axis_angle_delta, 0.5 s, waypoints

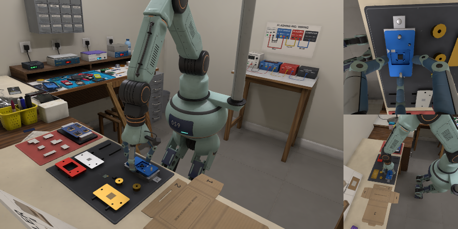R 450 90 31, 0 2 -100, 85 -52 -1, 56, tips 0 -38 146, 32 18 146, -29 16 146. Base. Camera 929 559 514, -75 -52 -41, -59 80 6

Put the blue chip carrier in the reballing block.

position: 0.0 0.0 -0.3; gripper: 4.2; thumb: 0.0 0.3 -0.1; index: -0.4 -0.4 -0.1; middle: 0.1 -0.1 0.0
base: 0.0 0.0 0.0
